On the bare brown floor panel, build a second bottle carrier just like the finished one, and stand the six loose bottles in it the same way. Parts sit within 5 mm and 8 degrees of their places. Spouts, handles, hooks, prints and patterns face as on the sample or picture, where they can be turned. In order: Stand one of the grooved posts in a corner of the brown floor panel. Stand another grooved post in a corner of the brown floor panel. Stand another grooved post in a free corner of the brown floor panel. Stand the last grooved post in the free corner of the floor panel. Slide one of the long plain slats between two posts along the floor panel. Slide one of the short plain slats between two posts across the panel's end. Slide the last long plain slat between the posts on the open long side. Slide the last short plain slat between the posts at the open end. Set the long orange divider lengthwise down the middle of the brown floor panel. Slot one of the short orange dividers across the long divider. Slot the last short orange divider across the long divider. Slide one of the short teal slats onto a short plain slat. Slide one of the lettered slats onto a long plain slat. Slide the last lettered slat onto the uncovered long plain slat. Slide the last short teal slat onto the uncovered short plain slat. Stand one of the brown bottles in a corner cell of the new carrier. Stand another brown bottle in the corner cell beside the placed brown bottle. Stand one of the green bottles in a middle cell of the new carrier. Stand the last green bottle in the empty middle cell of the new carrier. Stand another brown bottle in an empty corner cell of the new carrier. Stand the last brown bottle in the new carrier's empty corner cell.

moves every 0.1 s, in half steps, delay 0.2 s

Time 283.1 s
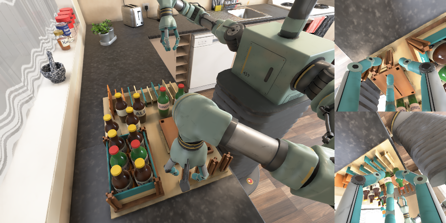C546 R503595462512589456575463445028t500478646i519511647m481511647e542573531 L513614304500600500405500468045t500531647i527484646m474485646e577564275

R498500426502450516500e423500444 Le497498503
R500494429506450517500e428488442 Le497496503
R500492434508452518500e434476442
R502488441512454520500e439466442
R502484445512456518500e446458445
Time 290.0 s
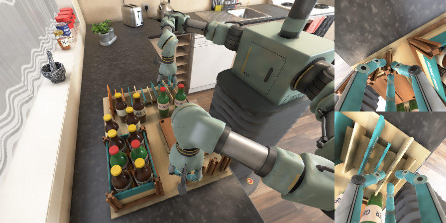C546 R500632430500600501595500532028t500478646i519511647m481511647e508571500 L513622305500600500405500468016t500510647i517491649m484492649e577569275

L504470501
L502446505500498500500
L500428511500494500500
L494424526500484500500
L490436541500474500500
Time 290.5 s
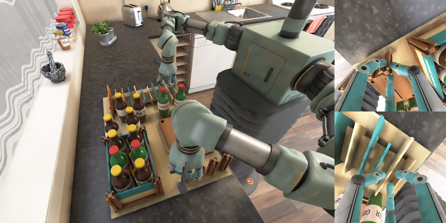C546 R500632430500600501595500532028t500478646i519511647m481511647e508571500 L513619305500600500405500468014t500508646i517491649m484491649e577566276

L486458559500462500500
L485478567503456499500
L483492573503452499500
L483498573503450499500e454520536
L483498573502450501500e453522538
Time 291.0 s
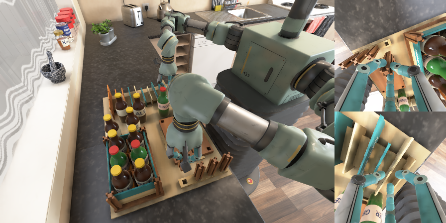C546 R500632430500600501595500532028t500478646i519511647m481511647e508571500 L510608314500600500413500451014t500508646i517491649m484491649e572560280

L483496573502450501500
L484498575502452501500
L484498575500452500500
L482498574500450500500
L482496574502450501500
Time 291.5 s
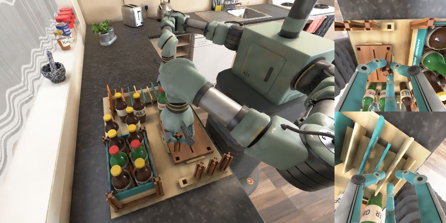C546 R500632430500600501595500532028t500478646i519511647m481511647e508571500 L506607328500600502435501424014t500508646i517491649m484491649e563563288

L483496573502450501500
L484496573503452499500
L483498573503452499500
L483498573503450499500
L483498573502450501500
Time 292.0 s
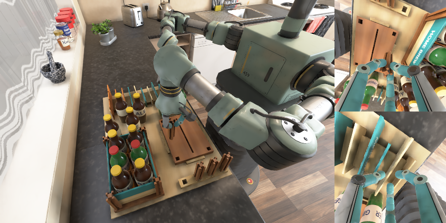C546 R500632430500600501595500532028t500478646i519511647m481511647e508571500 L502607342499600502462502408014t500508646i517491649m484491649e554565298

L483496573502450501500
L484496573502452501500
L484498573502452501500
L485498571502452501500
L485502567500454500500
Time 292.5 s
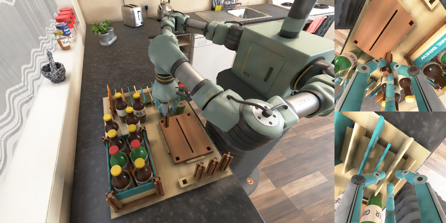C546 R500632430500600501595500532028t500478646i519511647m481511647e508571500 L498607359499600503499503400014t500508646i517491649m484491649e547567309

L487514555500462500500
L492528542500472500500
L497538525502484501500
L500538511502492501500
L504526501
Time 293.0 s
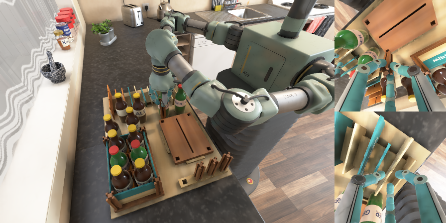C546 R500632430500600501595500532028t500478646i519511647m481511647e508571500 L494609372498600503528503404014t500508646i517491649m484491649e542570321

hold
hold
hold
hold
hold
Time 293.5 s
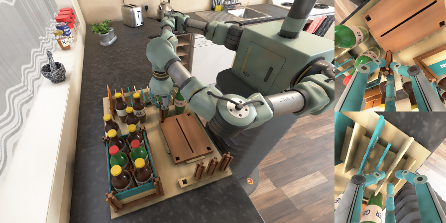C546 R500632430500600501595500532028t500478646i519511647m481511647e508571500 L494615373498600504531504405014t500508646i517491649m484491649e541575321

hold
hold
L503496497
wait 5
L503506499500498500500
L503514499500494500500
L503520499
L502520501
L503514499
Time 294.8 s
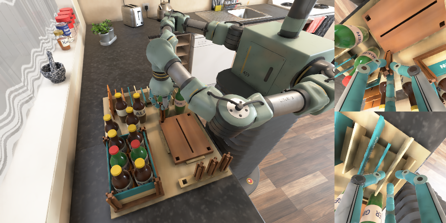C546 R500632430500600501595500532028t500478646i519511647m481511647e508571500 L494615373498600504532504405014t500508646i517491649m484491649e541575321

hold
hold
hold
Lt500505499i504498499m496498499
hold
Lt500505499m496498499
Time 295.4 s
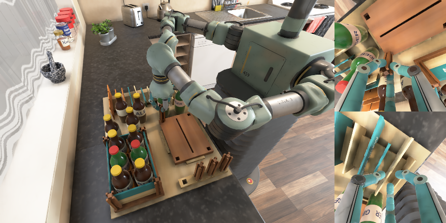C546 R500632430500600501595500532028t500478646i519511647m481511647e508571500 L494618373498600504534504406014t500508646i517491649m484491649e541577321

Lt500507500i505496500m494497500
Lt500508501i505497500m495497500
Lt500506502
Li502498499m498499499
Lm499499499
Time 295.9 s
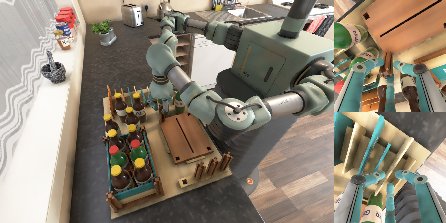C546 R500632430500600501595500532028t500478646i519511647m481511647e508571500 L494619373498600503534504406030t500517645i523488648m478487648e541578321

Lt500501500
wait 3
L504474500t500496500i496502500m504502500
L504452501t500495500i495503500m504503500
L501446509496500499500t500495500i495503500m504503500
L498458516493500497500t500495500i495503500m505503500
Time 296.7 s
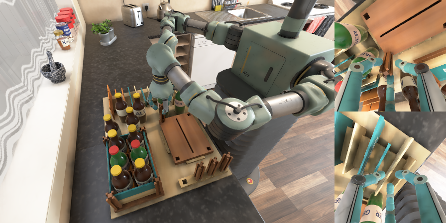C546 R500632430500600501595500532028t500478646i519511647m481511647e508571500 L494619373498600503534504406036t500521647i525486647m476486647e541577321

L498476516493500497500t500495500i495503500m505502500
Lt500495500i495503500m505502500
Lt500495500i495503500m505503500
Lt500495500i495503500m505503500
Lt500495500i495503500m505503500
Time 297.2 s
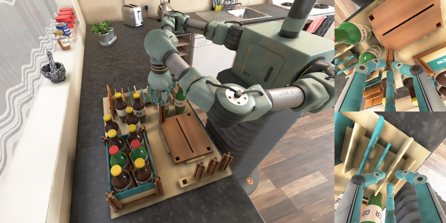C546 R500632430500600501595500532028t500478646i519511647m481511647e508571500 L493611375499600500534500406019t500513647i517490647m483490647e540570325

L505500498t500495500i495503500m505503500
L504510500i495503500m505503500e500498500
L504524501i495503500m505503500e501504498
L503532499i494504499m505503499
L503536499t500497499i497502498m503502498
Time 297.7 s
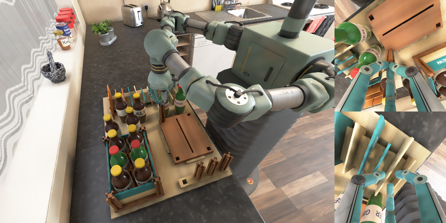C546 R500632430500600501595500532028t500478646i519511647m481511647e508571500 L493611375499600500534500406003t500505647i510494648m490494647e540570325

L501540496t500491495i489507493m511507493
L501542496t500480487i477514482m523514482
L501536496t500484491i482511488m518511488
L503528497499500497500t500488494i487508492m513508492
L503516497t500492497i492505496m508505496
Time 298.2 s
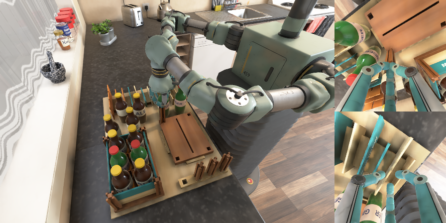C546 R500632430500600501595500532028t500478646i519511647m481511647e508571500 L493615376498600500534501406000t500505647i507496646m493495646e540571325

L503504497
L503500497
Lt500493496
hold
hold
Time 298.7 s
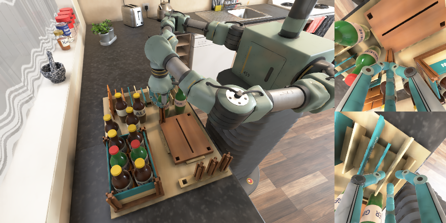C546 R500633430500600501595500532028t500478646i519511647m481511647e508571499 L493615375499600500534500406000t500504647i507495647m493495647e540570325

R504496500 L504486500t500496497i495504496m505504496
L505470498t500508500i505498499m495498499
L508454490500506500500t500521500i516492500m484492500
L512448481500514500500t500524500i519489500m481490500
L522460461500526500500t500518500i515491501
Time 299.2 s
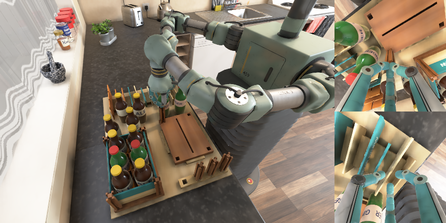C546 R500632430500600501595500532028t500478646i519511647m481511647e508571500 L493614375500600500534500406001t500506647i508495646m492495646e540569325

L530476445500536500500m492495500
L535490432500544500500
L537496426500550500500
L538498425500552500500
L540498423500552500500
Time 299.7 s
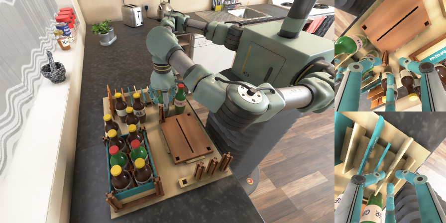C546 R500632430500600501595500532028t500478646i519511647m481511647e508571500 L497607368499600500517500401045t500531647i526485647m474485646e544564317

L540498423500552500500
L540498423500552500500
L540498423498552499500
L540498423498552499500e545496438
L540498423498552499500e547496441
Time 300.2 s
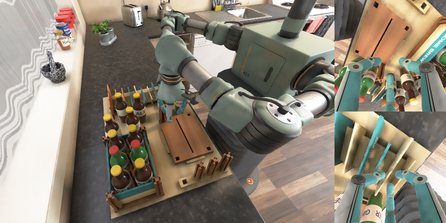C546 R500632430500600501595500532028t500478646i519511647m481511647e508571500 L503607354499600500484500401046t500531647i526484647m473484646e552562302

L540498423500554500500
L539496423500554500500
L539496423501552498500
L539498423500552500500
L540498423500552500500
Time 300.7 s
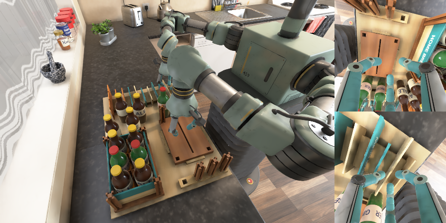C546 R500632430500600501595500532028t500478646i519511647m481511647e508571500 L511607337499600500446499416046t500531647i526484647m473484646e562561289

L540498423500552500500
L540498423498552499500
L538498425498552499500
L537500426498550499500
L532512439500544500500
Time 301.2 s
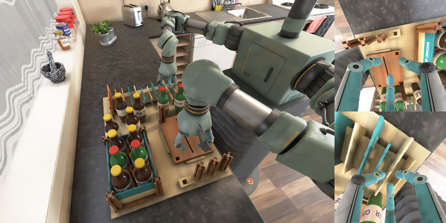C546 R500632430500600501595500532028t500478646i519511647m481511647e508571500 L519607322499600500419500441046t500531647i526484647m473484646e574558279

L525526452500534500500
L518538470
L510542485500510500500
L504530495500504500500
hold
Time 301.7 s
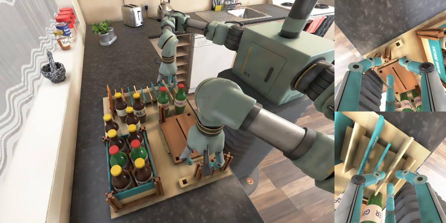C546 R500632430500600501595500532028t500478646i519511647m481511647e508571500 L524611310500600500406500466046t500531647i527484647m473484646e584559272

L502502501
hold
hold
hold
hold
L502498501
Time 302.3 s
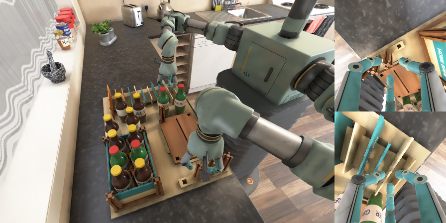C546 R500632430500600501595500532028t500478646i519511647m481511647e508571500 L525615309500600500405500468046t500531647i526484647m473484646e584561272

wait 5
L504514501
L504528501
L504540501
L502540501
L502528501
hold
hold
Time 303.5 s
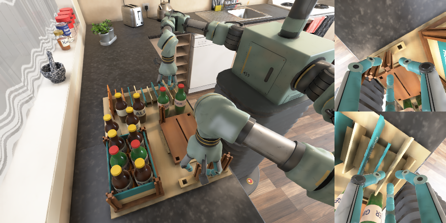C546 R500632430500600501595500532028t500478646i519511647m481511647e508571500 L525620309500600500405500468046t500531647i526484647m473484646e584565271

hold
hold
L503498499t500495502i496502501m504502501
hold
Lt500495502i496503501m504502501
Lt500493501i496503501m504503501
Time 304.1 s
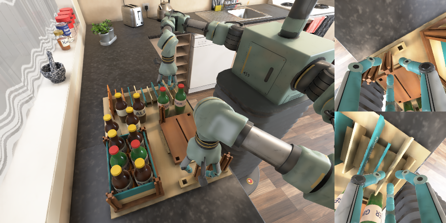C546 R500632430500600501595500532028t500478646i519511647m481511647e508571500 L525622309500600500405500468046t500531647i526484647m473484646e584566271

Lt500492500i496503501m504503501
Lt500490498i495503500m504503501
Lt500489497i494503499m505503500
Li493504499m506503500
Lt500495499i493504499m507504499
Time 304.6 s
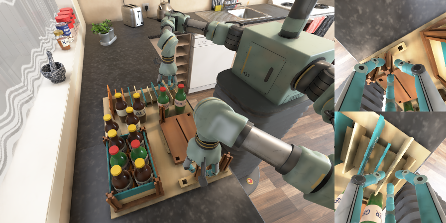C546 R500632430500600501595500532028t500478646i519511647m481511647e508571500 L525622309500600500405500468027t500518649i520489649m480489648e584566271

Li493503498m508504498
Lt500497499i492503497
Lt500495498m507502497
Lt500494497
Lt500494497
